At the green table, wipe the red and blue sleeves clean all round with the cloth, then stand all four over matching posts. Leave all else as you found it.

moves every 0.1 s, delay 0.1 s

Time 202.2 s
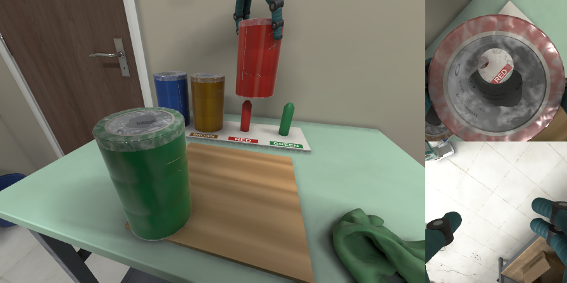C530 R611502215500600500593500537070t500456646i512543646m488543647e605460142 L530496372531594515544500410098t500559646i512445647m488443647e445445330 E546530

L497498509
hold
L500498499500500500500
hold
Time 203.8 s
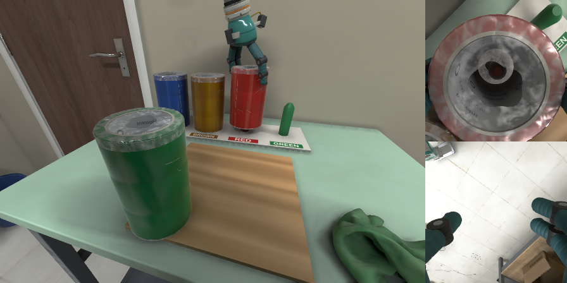C530 R611502215500600500593500537070t500456646i512543646m488543647e605460142 L529525378531594516546500411098t500559646i512445647m488443647e446458333 E546530

L500508499t500501500i500499500m500499500
Lt500502500i500498500m500498500
L499502500t500503500i500497500m500497500
Lt500503500i500496500m500496500
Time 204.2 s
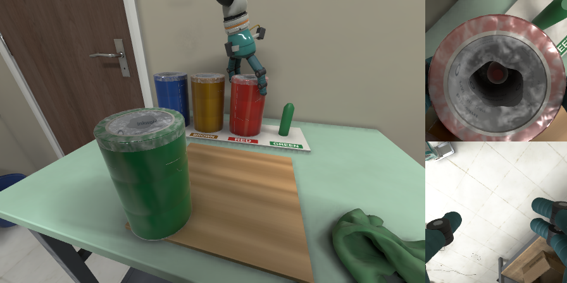C530 R611502215500600500593500537070t500456646i512543646m488543647e605460142 L529529378531594516546500411103t500562645i512443647m488441647e446460333 E546530

Lt500506501i500489500m500490500
Lt500508500
Lt500508500
Lt500504500
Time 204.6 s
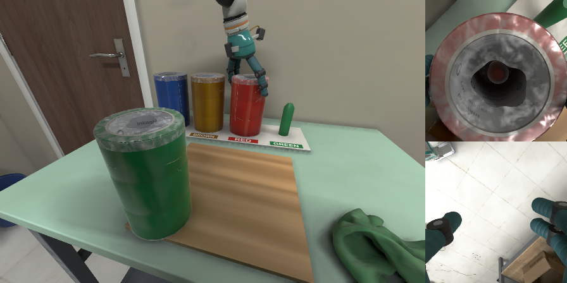C530 R611503215500600500593500537070t500456646i512543646m488543647e605460142 L529530378531594516546500411119t500569645i512433647m488433647e446460333 E546530

Lt500499500
hold
hold
L500494500t500499500
L500486500
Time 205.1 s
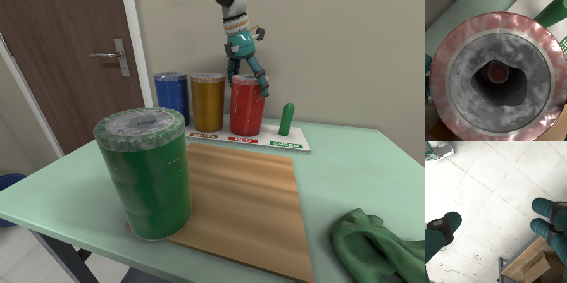C530 R611502215500600500593500537070t500456646i512543646m488543647e605460142 L529530378531594516546500411122t500571645i512431647m488431646e446460333 E546530

L500476499e499486498
L500469499
L500465500
L500466500
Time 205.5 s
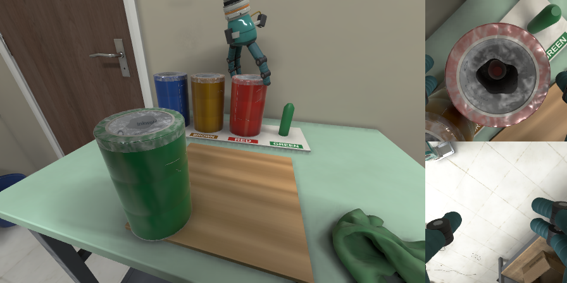C530 R611502215500600500593500537070t500456646i512543646m488543647e605460142 L529521378531594516546500411122t500570645i512431647m488431646e446455332 E546530

L500471500
L500480500
L500490500
L500496500
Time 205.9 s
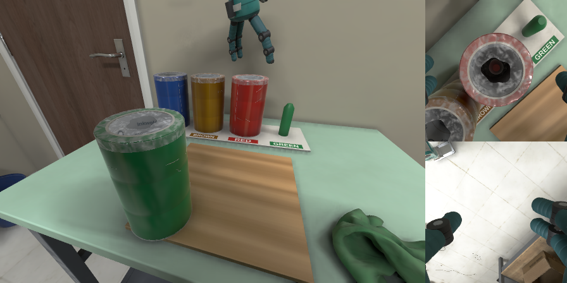C530 R611503215500600500593500537070t500456646i512543646m488543647e605461142 L529509378531594516546500411122t500570645i512431647m488431646e445451331 E546530

hold
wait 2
B500499500
B502496500
B504492500
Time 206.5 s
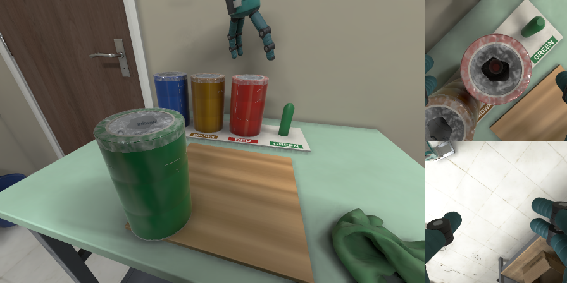C530 R611503215500600500593500537070t500456646i512543646m488543647e605460142 L529508378531594516546500411122t500570645i512431647m488431646e446451331 E546530

B505488500
B507484500
B509480500
B511477500
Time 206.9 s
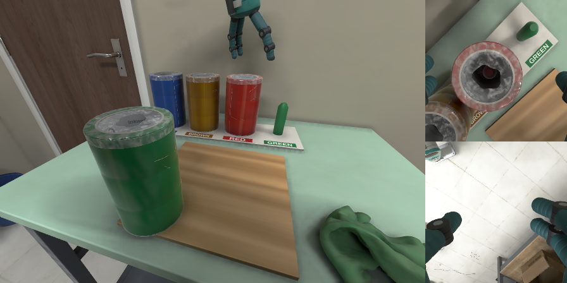C530 R611503215500600500593500537070t500456646i512543646m488543647e605460142 L529508378531594516546500411122t500570645i512431647m488431646e446451331 E546530

B512474500
B513471500
B514468500
B515466499
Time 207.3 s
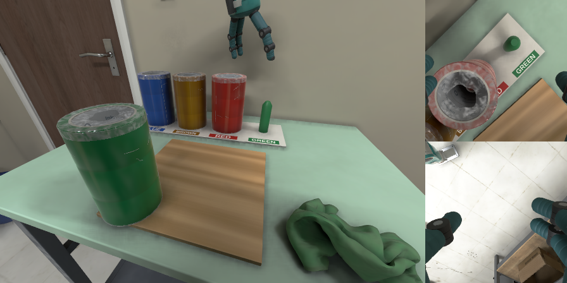C530 R611503215500600500593500537070t500456646i512543646m488543647e605460142 L529508378531594516546500411122t500570645i512431647m488431646e446451331 E546530

B516465499
L501500500 B516464500
B517463500
B517462500
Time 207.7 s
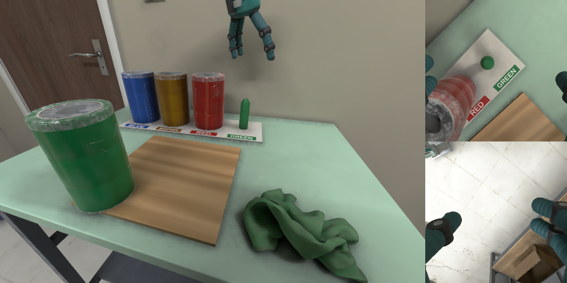C530 R611503215500600500593500537070t500456646i512543646m488543647e605460142 L529508378531594516546500411122t500570645i512431647m488431646e446451331 E546530

B517462500
B517463500
B516464500
B515465500
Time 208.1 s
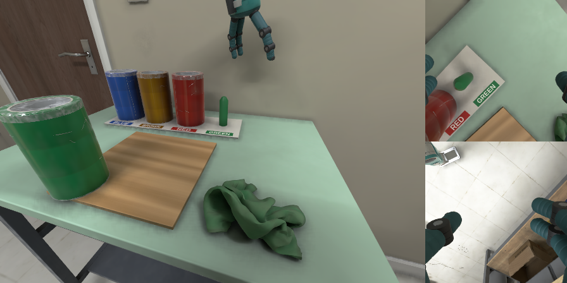C530 R611503215500600500593500537070t500456646i512543646m488543647e604460142 L529507378531594516546500411122t500570645i512431647m488431646e445451331 E546530

B515468499
B514470499
B512472500
B511475500
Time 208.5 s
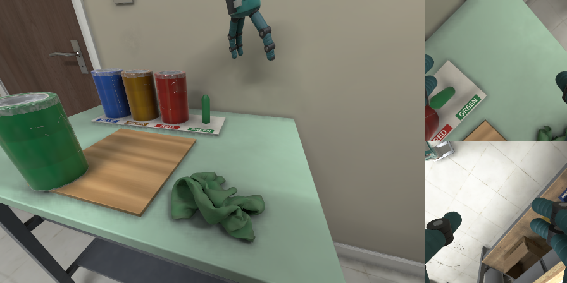C530 R611503215500600500593500537070t500456646i512543646m488543647e604460142 L529507378531594516546500411122t500570645i512431647m488431646e445451331 E546530

B510478500
B508482500
B507486500
B505490500
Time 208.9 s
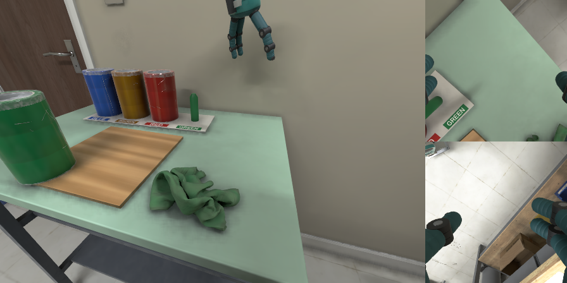C530 R611503215500600500593500537070t500456646i512543646m488543647e604460142 L529507378530594516546500411122t500570645i512431647m488431646e445451331 E546530

B503493500
hold
hold
hold
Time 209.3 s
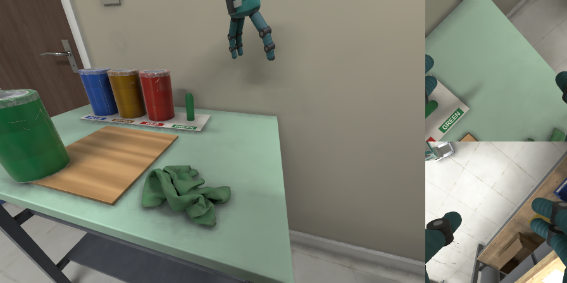C530 R611503215500600500593500537070t500456646i512543646m488543647e604460142 L529507378530594516546500411122t500570645i512431647m488431646e445451331 E546530

hold
hold
hold
L493500498500496500500t500505500i500495500m500495500
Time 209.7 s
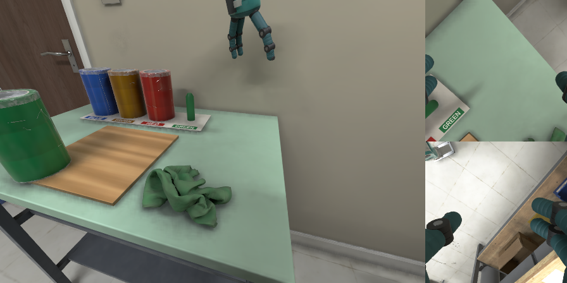C530 R611503215500600500593500537070t500456646i512543646m488543647e605460142 L529508378531594516546500411122t500570645i512431647m488431646e446451331 E546530

L483501497500491500500
L469501494500483500500
L456502490500476500500
L448502487500472500500
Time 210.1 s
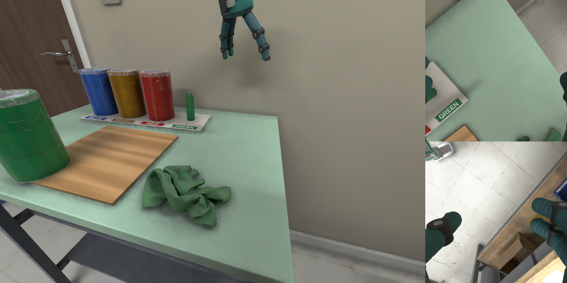C530 R611503215500600500593500537070t500456646i512543646m488543647e604460142 L521508377528594520559500419126t500575645i512426646m488426646e438449330 E546530

L445502486499470500500
L445503485499469501500
L445503484499468501500
L445502483499468500500
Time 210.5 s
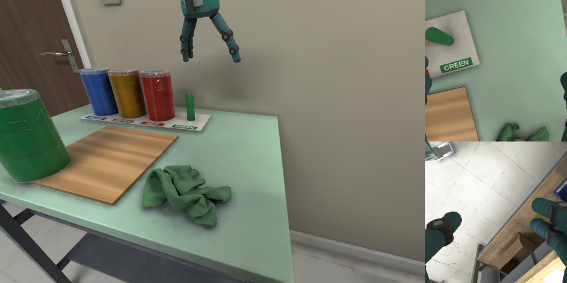C530 R611503215500600500593500537070t500456646i512543646m488543647e605460142 L497509371517594531588500452126t500575645i512426646m488426646e418446325 E546530

L444502482499468500500
L445503481499468501500
L446503480499467501500
L447502479500468501500
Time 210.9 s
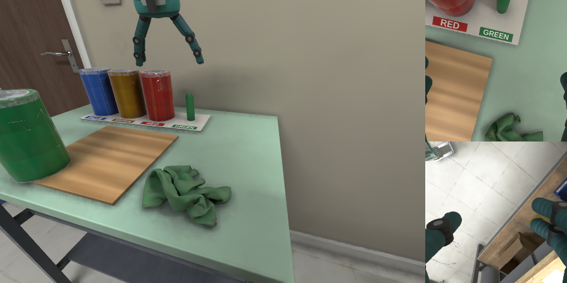C530 R611503215500600500593500537070t500456646i512543646m488543647e605460142 L472510363501594535600500499126t500575645i512426646m488426646e402445316 E546530

L448502478500468500500
L447502477499468500500
L447503477499468501500e474503474
L449503476499468501500
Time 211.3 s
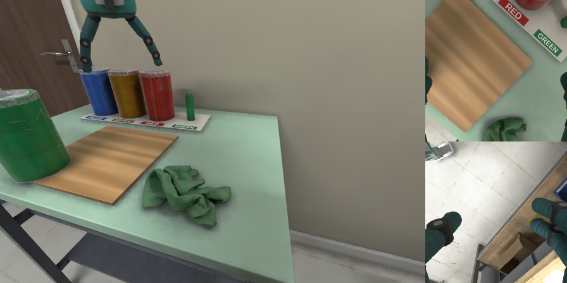C530 R611503215500600500593500537070t500456646i512543646m488543647e605460142 L448511353485594531589499546126t500575645i512426646m488426646e389444305 E546530

L450502474499468500500
L449502473499468500500
L450502473500469500500e479502464
L450503472500469501500e481503463
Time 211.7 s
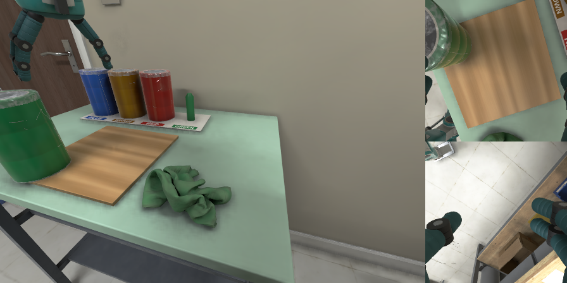C530 R611503215500600500593500537070t500456646i512543646m488543647e605461142 L425512342472594519556500583126t500575645i512426646m488426646e379445291 E546530

L452502472499470501500e484502462
L459502475499474500500e488501466
L469501481500480500500e492501474
L481501488500488501500
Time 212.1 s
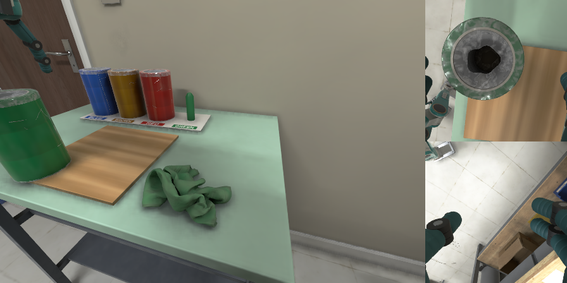C530 R611503215500600500593500537070t500456646i512543646m488543647e605460142 L405512330467594506516500599126t500575645i512426646m488426646e371446275 E546530

L492501495499495501500
L498500499499498500500
L500500500
L500500500
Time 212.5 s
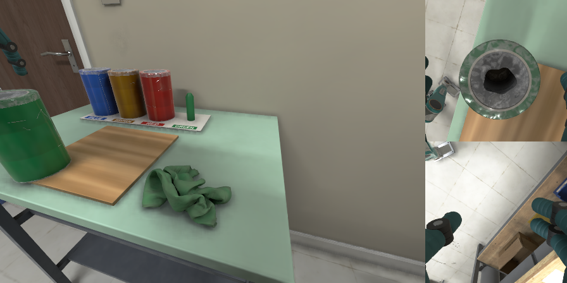C530 R611503215500600500593500537070t500456646i512543646m488543647e605460142 L399513326466594501504500600126t500575645i512426646m488426646e370446270 E546530

hold
hold
L503504501
L505509502t500495500i500504500m500505500
L506517503t500494500i500505500
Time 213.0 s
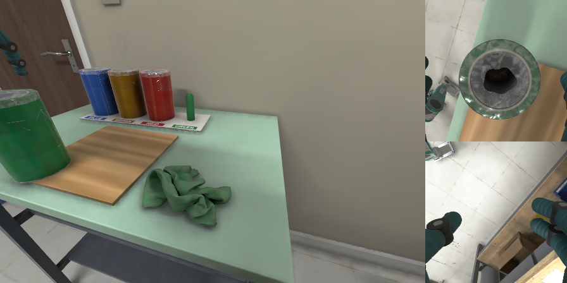C530 R611503215500600500593500537070t500456646i512543646m488543647e605460142 L400513327466594501504500600126t500575645i512426646m488426646e370446271 E546530

L506524503i500505500m500505500
L504527502t500496500i500505500m500505500e503502511
L501526501t500496500i500505500m500505500e502503509
L500520500501500500500i500504500m500505500
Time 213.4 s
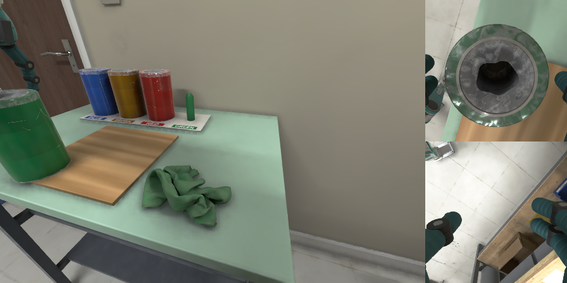C530 R611503215500600500593500537070t500456646i512543646m488543647e605460142 L402523327466594501504501600119t500569645i512432647m488432647e372445276 E546530

L500513500t500497500i500504500m500504500
L500506500t500498500i500504500m500504500
Lt500497500i500504500m500504500
L500500500t500497500i500504500m500504500
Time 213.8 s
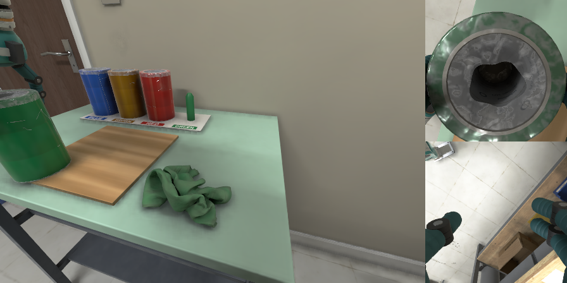C530 R611503215500600500593500537070t500456646i512543646m488543647e605460142 L402529328466594501504500600109t500565646i512438647m488438647e372446278 E546530

Lt500497500i500504500m500504500
Lt500497500i500504500m500505500
Lt500497500i500504500m500499500
Lt500500501i500501500m500501500
Lt500487502i500509501m500510501
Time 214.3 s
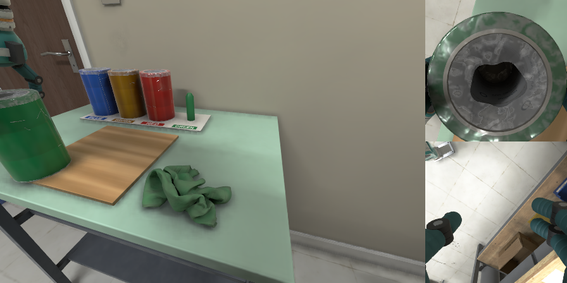C530 R611503215500600500593500537070t500456646i512543646m488543647e605460142 L402529328466594501504500600102t500561645i512442647m488441647e372446278 E546530

Lt500474501i500520501m500521501
Lt500464498i500528500m500528500
hold
Lt500465497i500529499m500530499
Li500530499
hold
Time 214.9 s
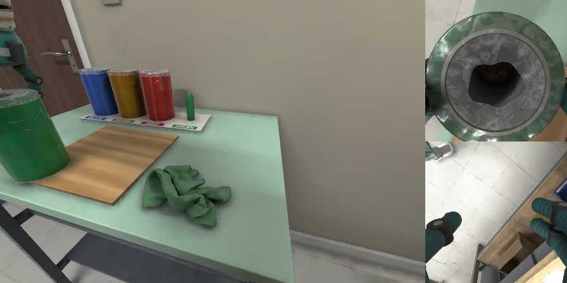C530 R611503215500600500593500537070t500456646i512543646m488543647e605460142 L402529328466594501504500600098t500558646i512443647m488443647e372446278 E546530

hold
L500498500
L500496500
L502490501
L506483502500501500500
L516476508500504500500
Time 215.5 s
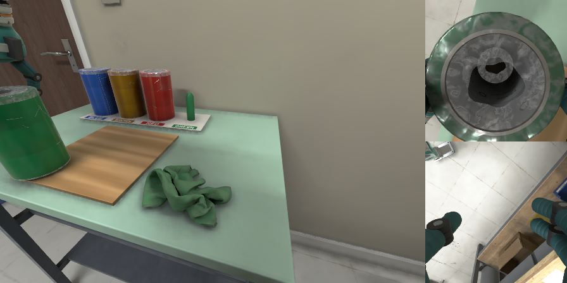C530 R611502215500600500593500537070t500456646i512543646m488543647e605460142 L402527328466594501504500600098t500558646i512443647m488443647e372445278 E546530

L526470514500507500500
L536469521500510500500e511502528
L542470525500511500500e517502536
L544470528500512500500e522499540
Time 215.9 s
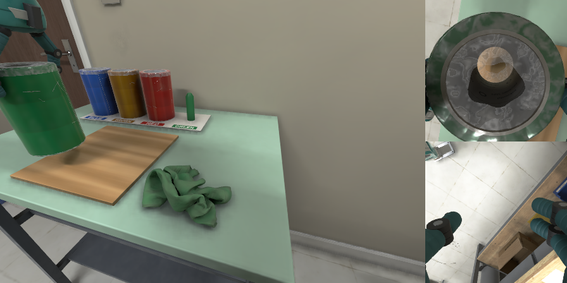C530 R611502215500600500593500537070t500456646i512543646m488543647e605460142 L415515335466594505516500599098t500558646i512443647m488443647e375445285 E546530

L544471529500512500500e525498539
L542472530501512500500
L542472531501512500500
L540471532500512500500
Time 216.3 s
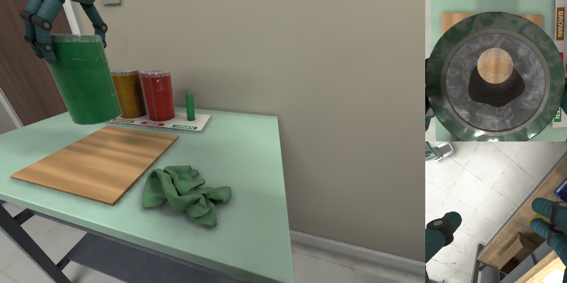C530 R611503215500600500593500537070t500456646i512543646m488543647e605461142 L434503348468594511533500594098t500558646i512443647m488443647e386445302 E546530

L539471534500513500500
L538472535501513500500
L537471535501512500500
L535471536501512500500
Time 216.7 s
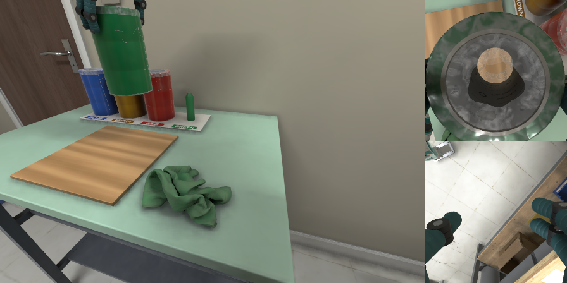C530 R611503215500600500593500537070t500456646i512543646m488543647e605460142 L451491364470594517551500586098t500558646i512443647m488443647e401443315 E546530

L535473538501513499500e539493518
L534477541501513500500e543493516
L533483542501513500500e545496515
L532492543501512500500e546499512
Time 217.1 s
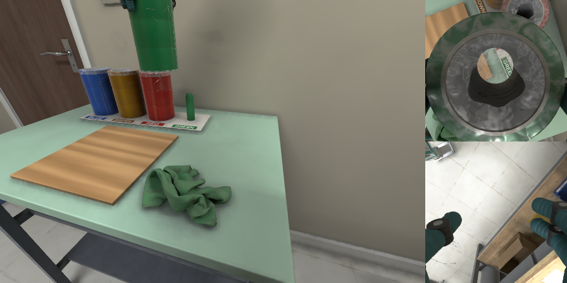C530 R611502215500600500593500537070t500456646i512543646m488543647e605460142 L466481381474594522566501575098t500558646i512443647m488443647e419440324 E546530

L529504541501511500500
L522517534501509499500
L516531525501507500500
L508534515502504500500
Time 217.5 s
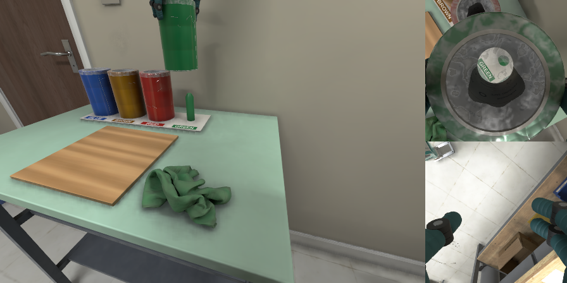C530 R611503215500600500593500537070t500456646i512543646m488543647e604460142 L478486397478594525577501564098t500558646i512443647m488443647e438442329 E546530

L503530508501502500500
L500519503
L500508500
hold
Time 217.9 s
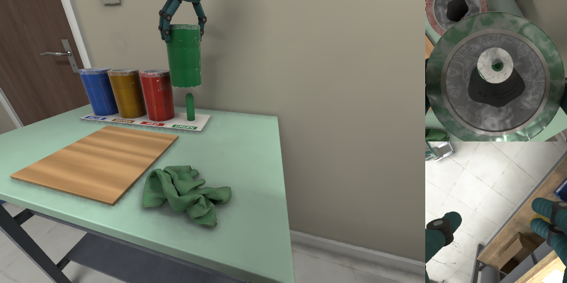C530 R611503215500600500593500537070t500456646i512543646m488543647e605460142 L480497401479594527579500561098t500558646i512443647m488443647e441448330 E546530

hold
hold
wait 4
L501502499
L502507499
